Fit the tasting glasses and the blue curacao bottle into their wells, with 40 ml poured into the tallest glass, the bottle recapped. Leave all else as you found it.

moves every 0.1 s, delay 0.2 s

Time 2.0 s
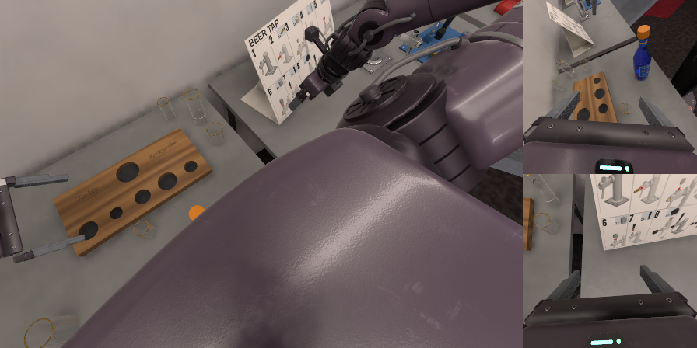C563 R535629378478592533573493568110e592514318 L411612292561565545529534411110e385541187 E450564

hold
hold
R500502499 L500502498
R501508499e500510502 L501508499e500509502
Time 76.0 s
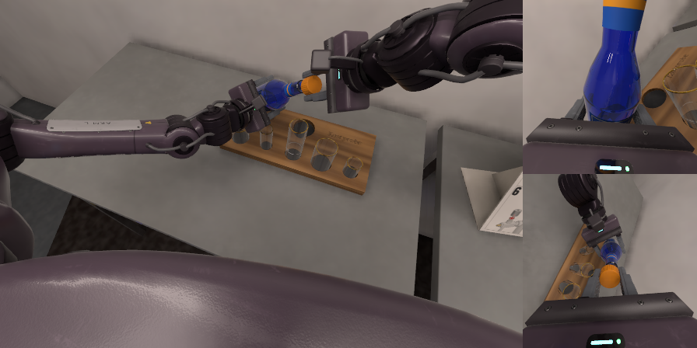C559 R528582346461571558490434574032e616519266 L513611380564525572538571441069e399567307 E510560

R521541484 L489505508501501513500
R522543483 L486506509501501516500
R521543482e514523482 L483506509500501517500
R521543481e512521481 L483506509500502518500
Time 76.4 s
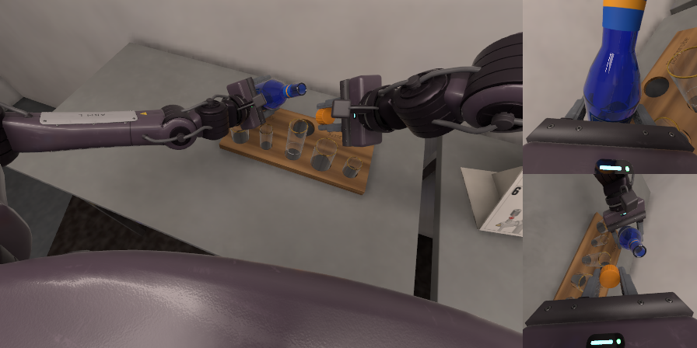C559 R537601339461571558490434575032e623530258 L508614383559537571522578441069e398563307 E510560

R521542482 L484506509501502518500
R521542483 L485506509502501518500
R520540484e508526481 L486505507502501516500
R518536485 L489502505503501515500
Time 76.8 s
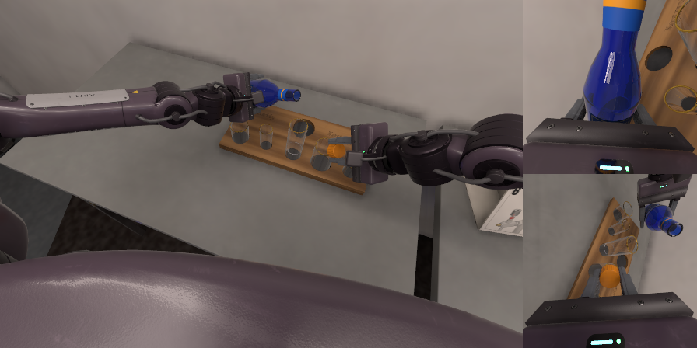C559 R545618333461571558490434575032e628540249 L502617388550549571501582442069e399558309 E510560

R515530486 L493500503505500514500
R512522489 L497499500506500512500
R506512494 L500497498506500510500e510494508
L501495497507500509500
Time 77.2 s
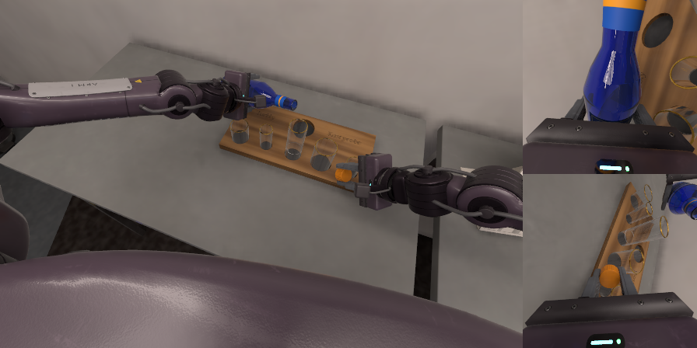C559 R552633327461571558490434574032e630547242 L498619390539554575482584449069e401556311 E510560

L501494497507500507500e508490507
L500494497506500506500e507490506
L500492499505500505500e507492505
L499493499504500505500e506492505
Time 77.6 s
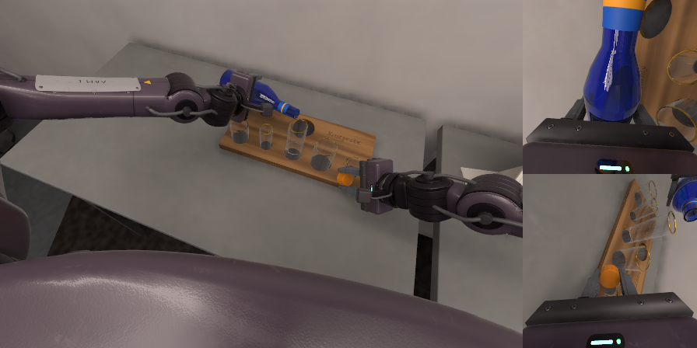C559 R552633327461571558490434575032e630548241 L499617389534550580473586457069e404552314 E510560

hold
hold
hold
hold
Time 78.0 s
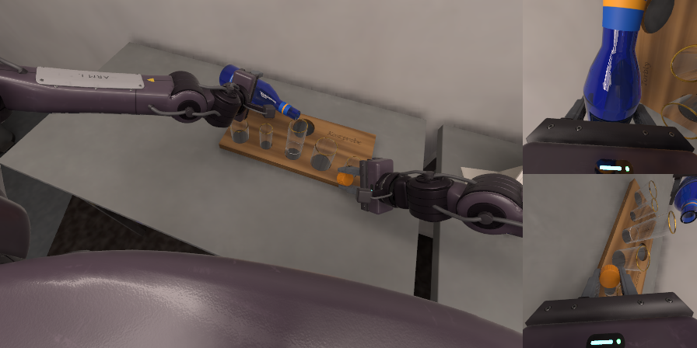C559 R552633327461571558490434574032e630548241 L499615390532549581470586460069e405550315 E510560

hold
hold
hold
hold
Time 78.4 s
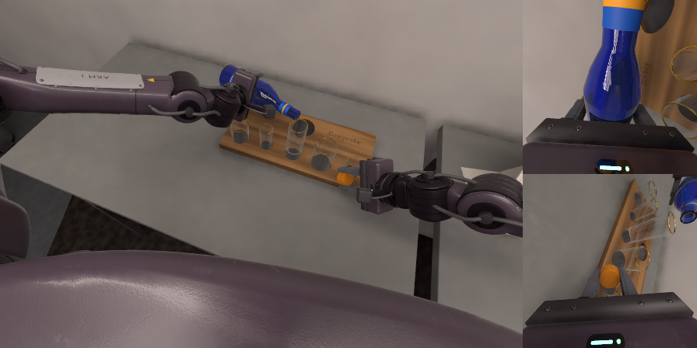C559 R552633327461571558490434575032e630548241 L499616389532549581470586460069e405550315 E510560

hold
hold
L500497498
L499493497502500502500
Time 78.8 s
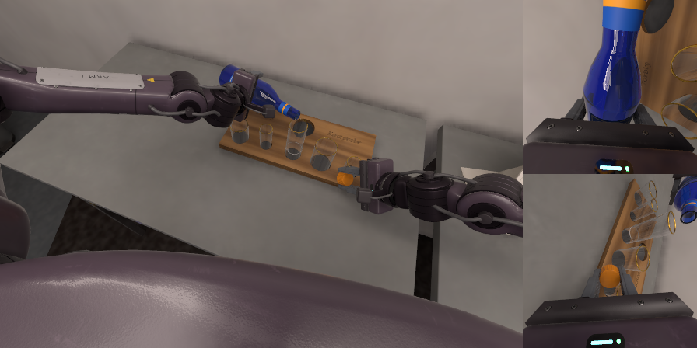C559 R552633327461571558490434575032e630548241 L499616389532549581470586460069e405550315 E510560

L499489496504500504500e504490504
L499489497504500504500e506487504
L500492498503500504500e506492504
L499495499e504496502
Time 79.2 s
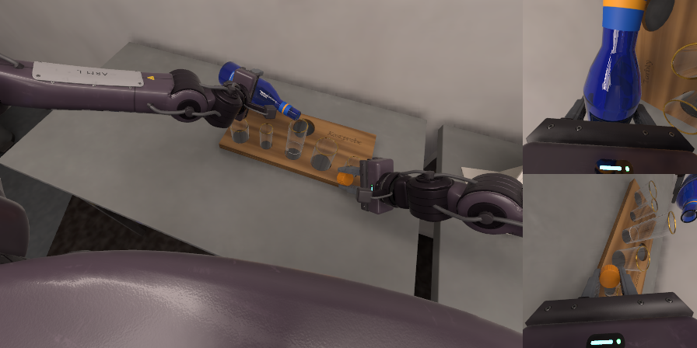C559 R552633327461571558490434574032e630548241 L499613389530547583466587463069e406546315 E510560

R499500499
L499498498501500500500
hold
hold
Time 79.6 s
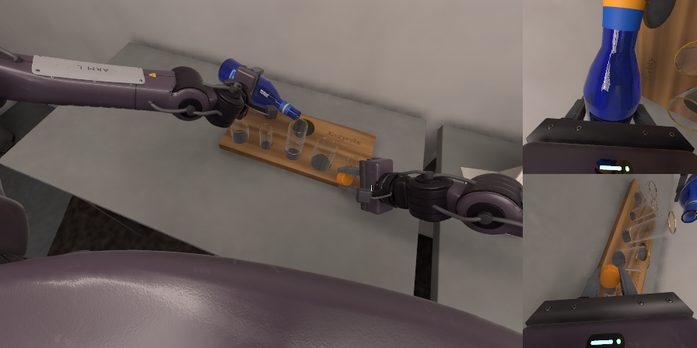C559 R552633327461571558490434575032e630548241 L499612389529546584464587465069e407545316 E510560

hold
hold
hold
hold
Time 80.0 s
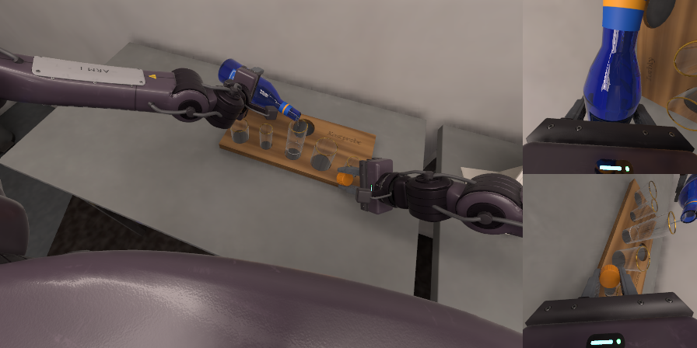C559 R552633327461571558490434575032e630548241 L499612389529546584464587465069e407545316 E510560

hold
hold
hold
hold
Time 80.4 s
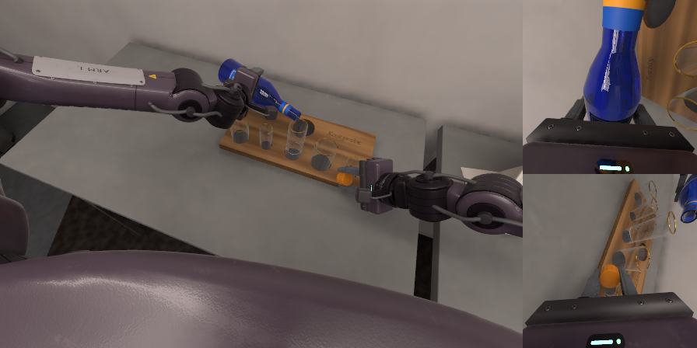C559 R552633327461571558490434575032e630548241 L499612389529546584464587465069e407545316 E510560

hold
hold
hold
hold
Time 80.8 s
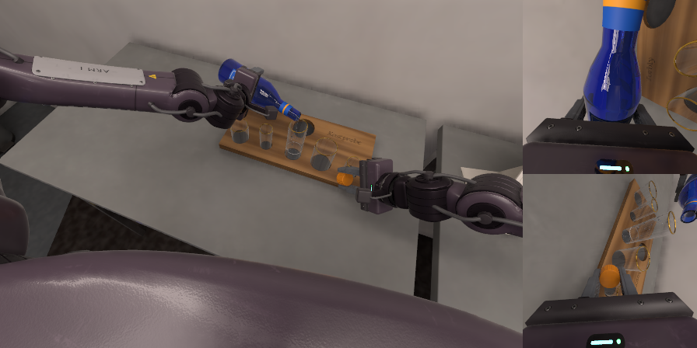C559 R552633327461571558490434575032e630548241 L499612389529546584464587465069e407545316 E510560

L499497499
L499496499501500501500e505493503
L500496498
hold
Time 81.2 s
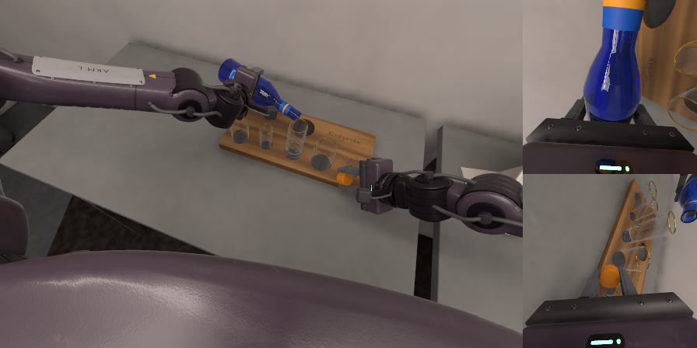C559 R552633327461571558490434575032e630548241 L499612389528546584464587465069e408544316 E510560

hold
hold
hold
hold
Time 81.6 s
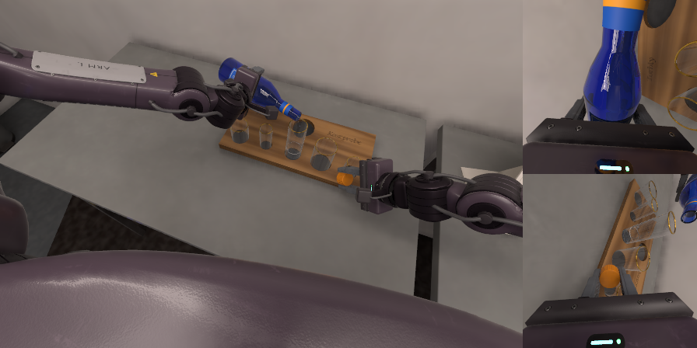C559 R552633327461571558490434575032e630548241 L499611389528546584464587466069e408543316 E510560

L498498499
hold
hold
hold
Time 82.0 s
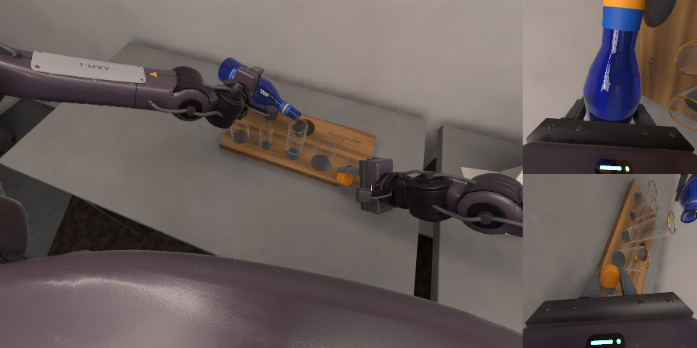C559 R552633327461571558490434575032e630548241 L499611389528546584463586466069e408543316 E510560

hold
hold
hold
hold
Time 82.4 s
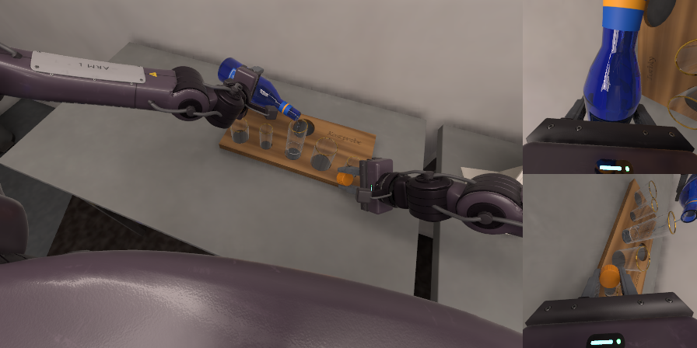C559 R552633327461571558490434575032e630548241 L499611389528546584464587466069e408543316 E510560

L499497498501500501500
L499496498502500502500
L500496499
L500497499
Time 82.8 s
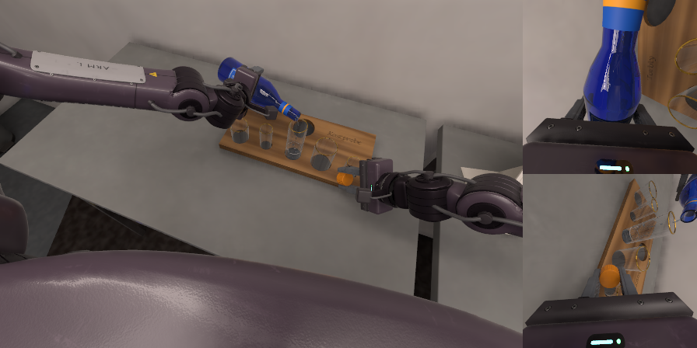C559 R552633327461571558490434575032e630548241 L499611389528545585462586467069e408543316 E510560

hold
hold
hold
hold
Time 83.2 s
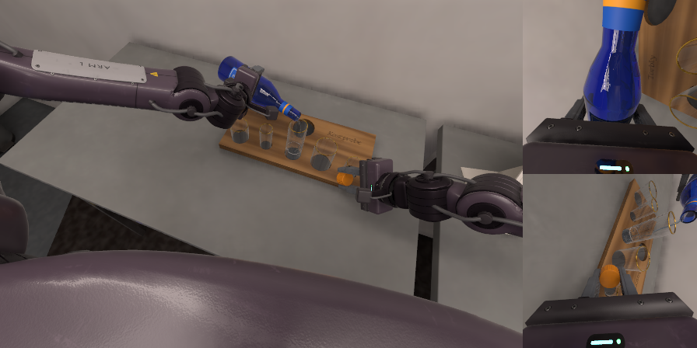C559 R552633327461571558490434575032e630548241 L499611389527545585462586467069e408543316 E510560

hold
hold
hold
hold
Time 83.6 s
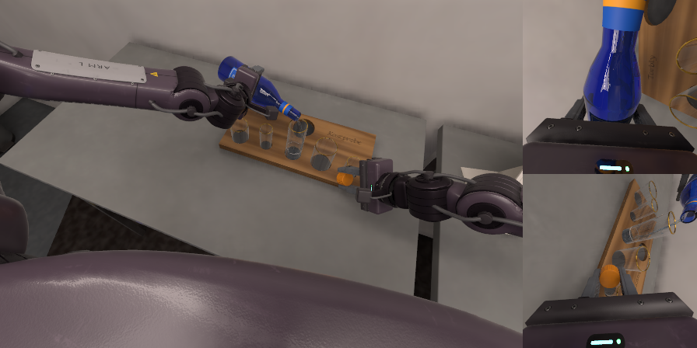C559 R552633327461571558490434575032e630548241 L499611389527545585462586467069e408543316 E510560

hold
hold
hold
hold
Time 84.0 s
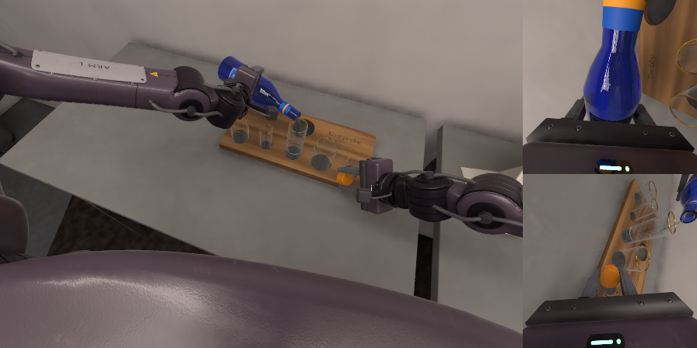C559 R552633327461571558490434575032e630548241 L499611389527545585462586467069e408543316 E510560

hold
hold
hold
hold
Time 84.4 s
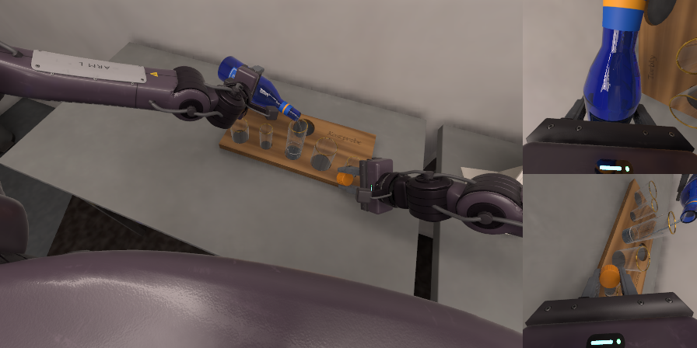C559 R552633327461571558490434575032e630548241 L499611389527545585462586467069e408543316 E510560

hold
hold
hold
hold
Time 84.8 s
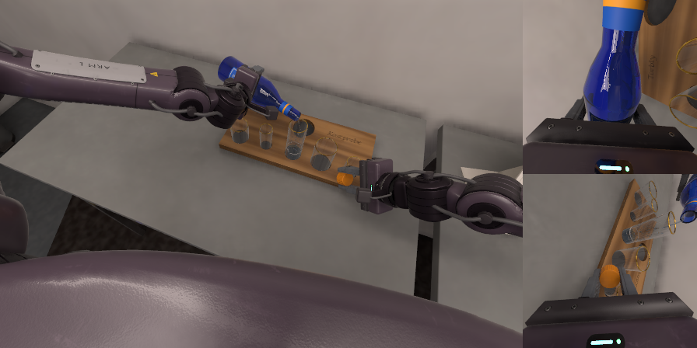C559 R552633327461571558490434575032e630548241 L499611389527545585462586467069e408543316 E510560

hold
hold
hold
hold
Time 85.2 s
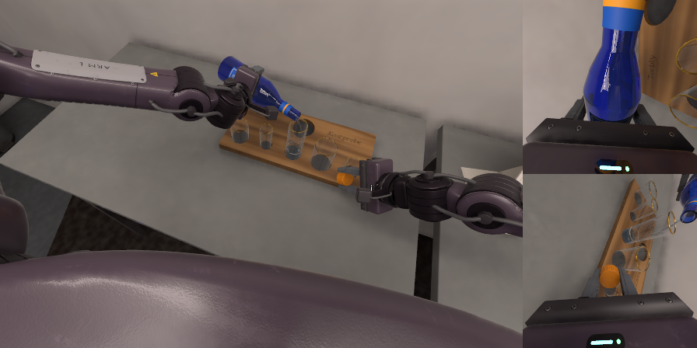C559 R552633327461571558490434575032e630548241 L499611389527545585462586467069e408543316 E510560

hold
hold
hold
hold
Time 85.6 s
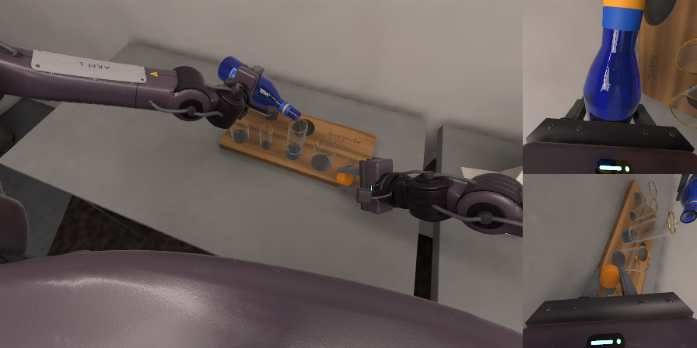C559 R552633327461571558490434575032e630548241 L499611389527545585462586467069e408543316 E510560

hold
hold
hold
hold
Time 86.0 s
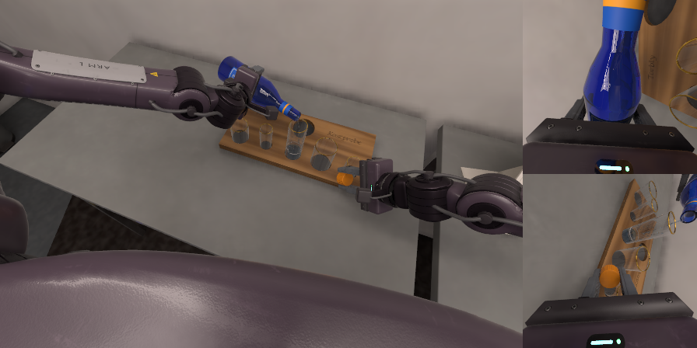C559 R552633327461571558490434575032e630548241 L499611389527545585462586467069e408543316 E510560

hold
L499497498
hold
L499497499501500501500
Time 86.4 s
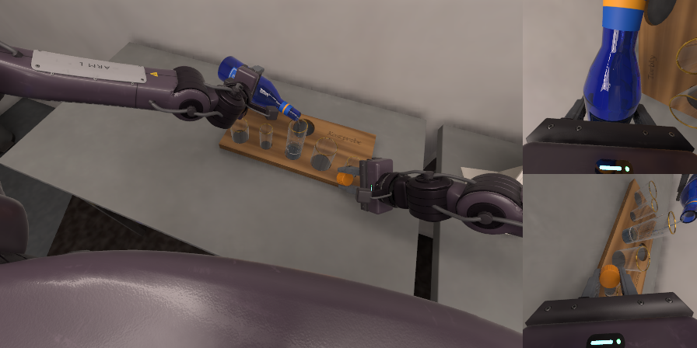C559 R552633327461571558490434575032e630548241 L499610389528545585462586467069e408543316 E510560

hold
hold
hold
hold
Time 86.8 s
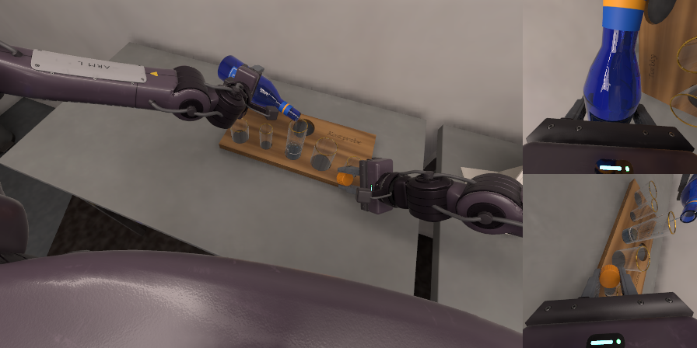C559 R552633327461571558490434575032e630548241 L499610389527544585461586468069e408543316 E510560

hold
hold
hold
hold
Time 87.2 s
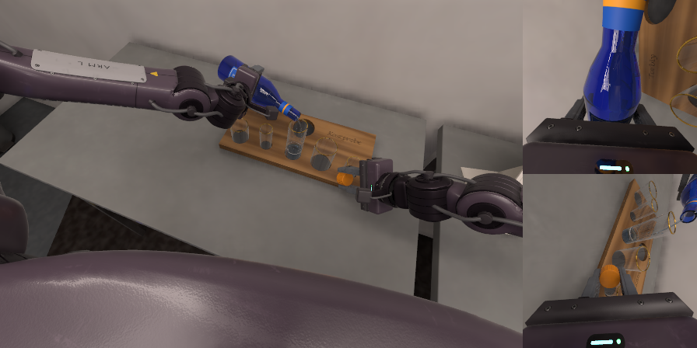C559 R552633327461571558490434575032e630548241 L499610389527544585461586468069e408543316 E510560

L499499498500500499500
L499503498497500497500
L499508498495500494500
L499510499495500493500
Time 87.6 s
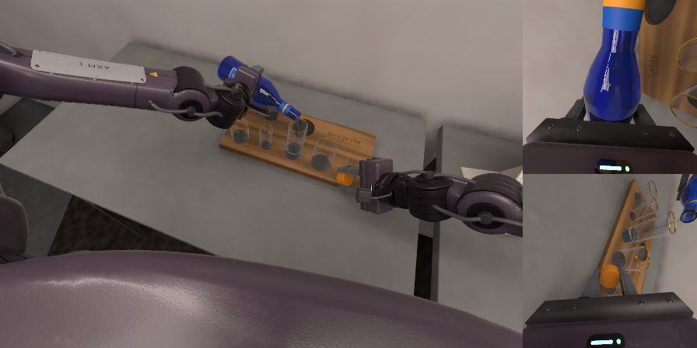C559 R552633327461571558490434575032e630548241 L499611389528546584463586466069e408543316 E510560

L500510498495500494500
L500505498497500497500
hold
L499498498500500500500
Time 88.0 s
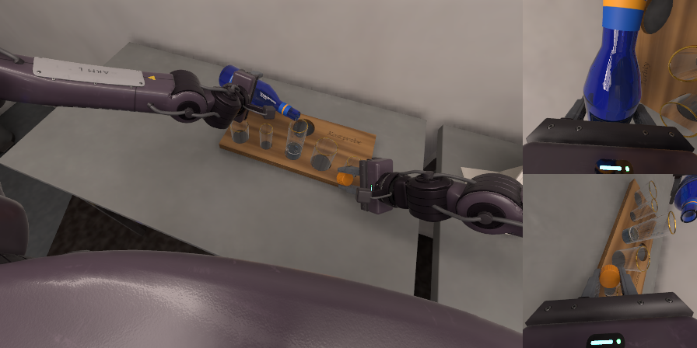C559 R552633327461571558490434575032e630548241 L499616389532549581470586459069e407545316 E510560

hold
hold
hold
hold
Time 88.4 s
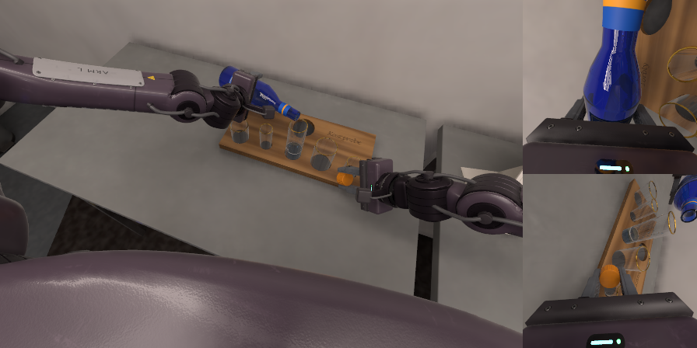C559 R552633327461571558490434575032e630548241 L499616389532549581470586459069e407545316 E510560

hold
hold
hold
hold
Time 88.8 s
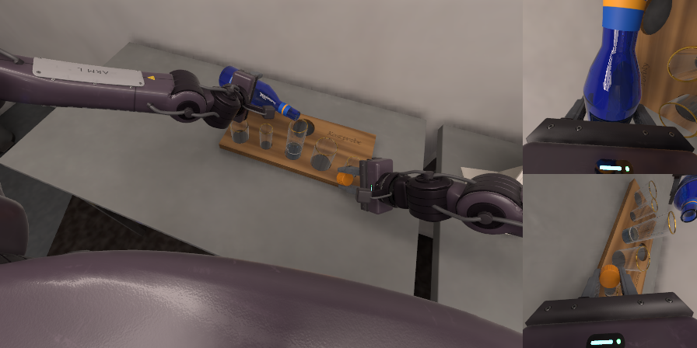C559 R552633327461571558490434575032e630548241 L499616389532549581470586459069e407545316 E510560

hold
hold
hold
hold
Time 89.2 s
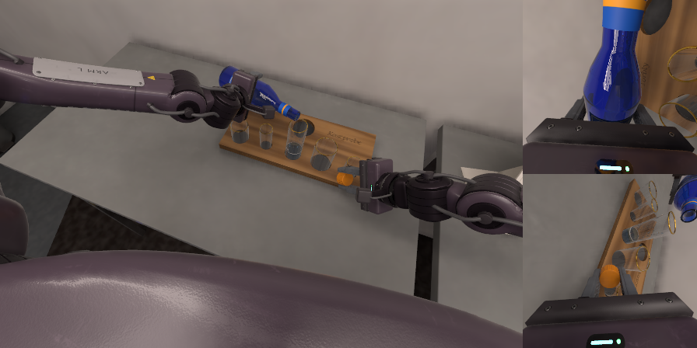C559 R552633327461571558490434575032e630548241 L499616389532549581470586459069e407545316 E510560

hold
hold
hold
hold
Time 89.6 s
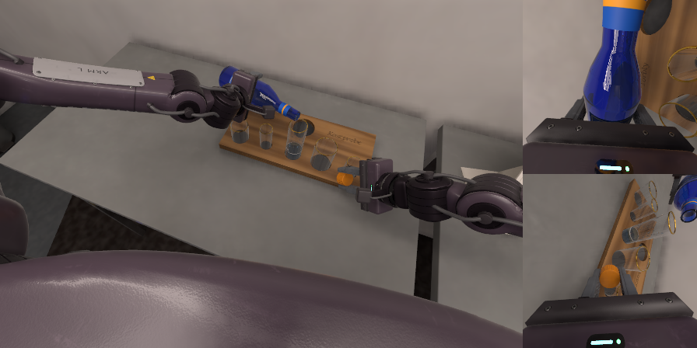C559 R552633327461571558490434575032e630548241 L499616389532549581470586459069e407545316 E510560

hold
hold
hold
hold
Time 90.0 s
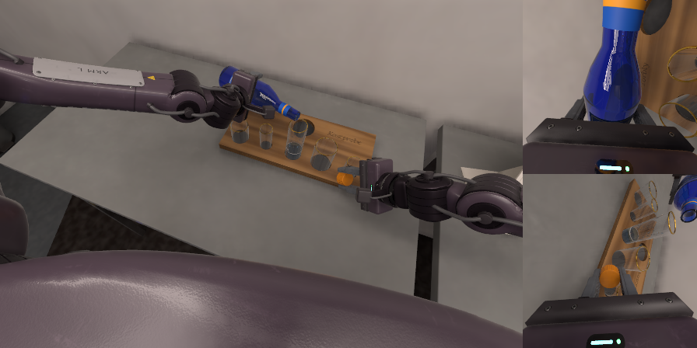C559 R552633327461571558490434575032e630548241 L499616389532549581470586459069e407545316 E510560

hold
L499501499498500497500
R499497499 L499504499495500494500
R494489502 L498505500493500492500
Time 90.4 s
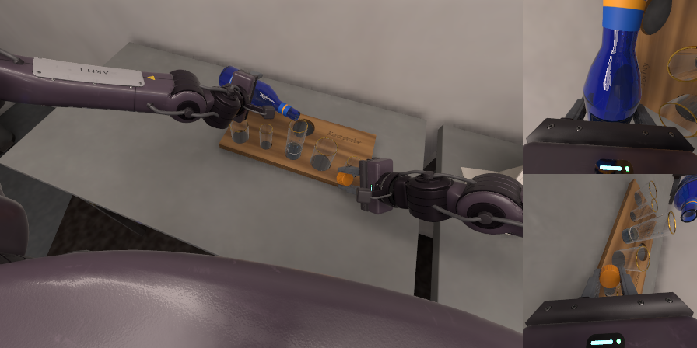C559 R552633327461571558490434575032e630548241 L499617389534550580473586457069e406546315 E510560

R489478506 L498503501491500489500
R484469510 L499500500491500487500
R481462513e494482522 L501498497493500486500
R480458514 L506495494495500484500
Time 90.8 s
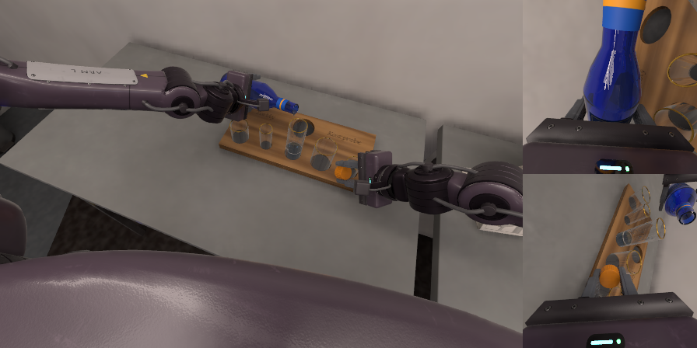C559 R548624330461571558490434574032e629545244 L498618389541554573486583446069e403547313 E510560

R478455514 L510492492497499484500
R478455514 L513491490499499484500
R479455515 L515490489500499483500
R479455515 L515490488500499483500
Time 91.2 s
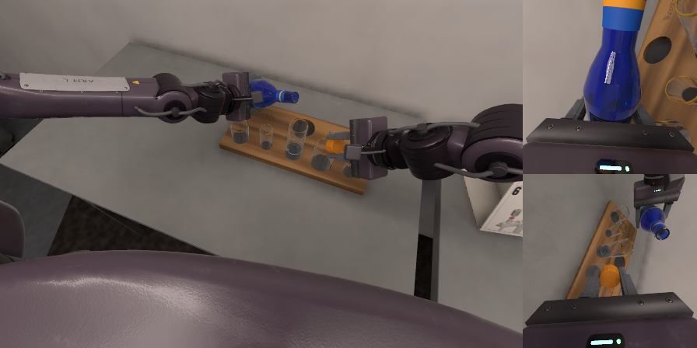C559 R538603338461571558490434574032e626536254 L504616386555545570510580441069e400551311 E510560

R478455515e482473523 L515490488500498483500
R479457514e481473520 L514490489500498484500
R481462513501500499500 L514491489501499485500
R485475511 L511492491501499488500
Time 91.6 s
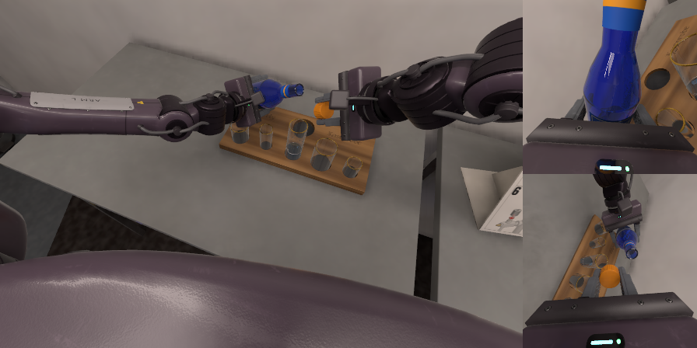C559 R528584345461572558490434575032e619524264 L510612381563531571531574441069e400557310 E510560

R488488511 L507493494500499492500
R491499510 L503495496500500496500
R494507508
R497506504
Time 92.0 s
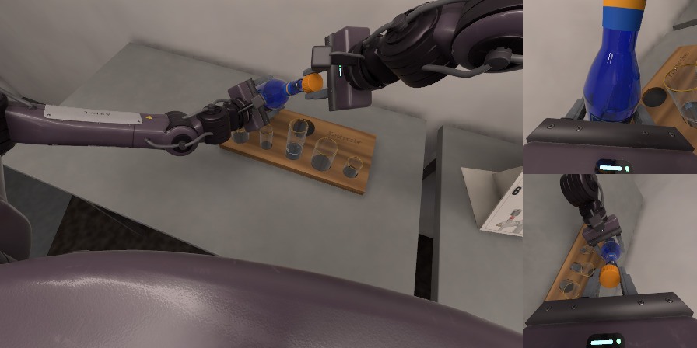C559 R524579350462572558489434574032e614520270 L513611379565524572539570441069e401560310 E510560

hold
hold
hold
R500499498
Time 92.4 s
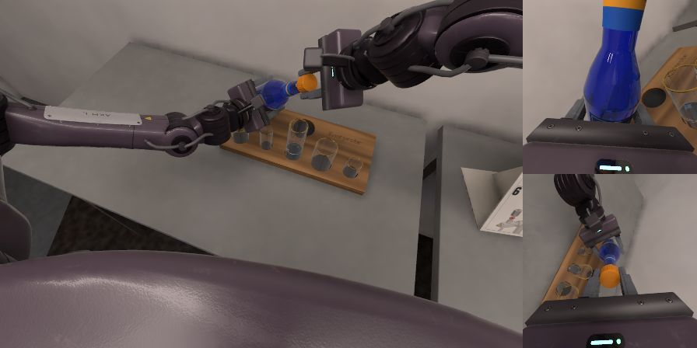C559 R523581351462571558489434574032e613521271 L513611379565524572539570441069e401560310 E510560

hold
hold
hold
L502498498
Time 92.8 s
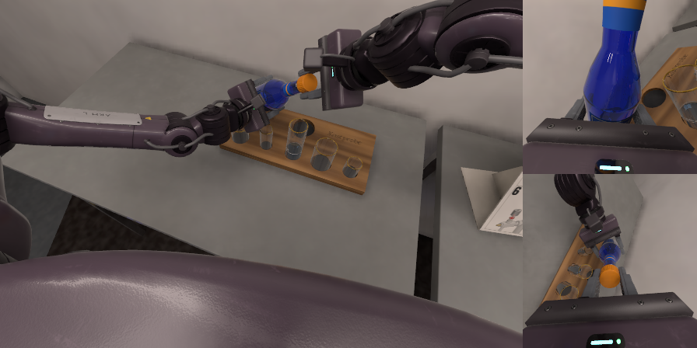C559 R523581351462571558489434574032e613521271 L513611379565524572539570441069e401560310 E510560

R501499498 L503498498
hold
hold
hold
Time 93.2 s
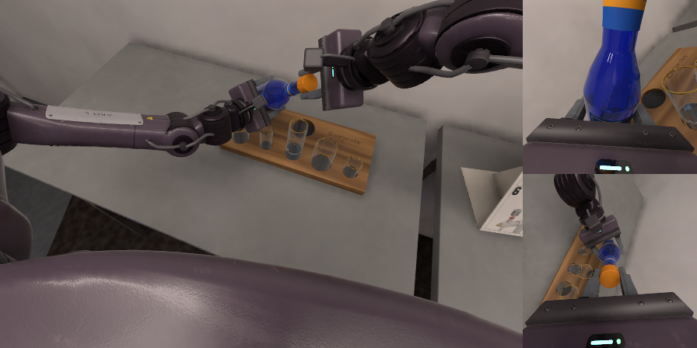C559 R523581351462571558489434574032e613521271 L513611379565524572539570441069e401560310 E510560

hold
hold
hold
hold
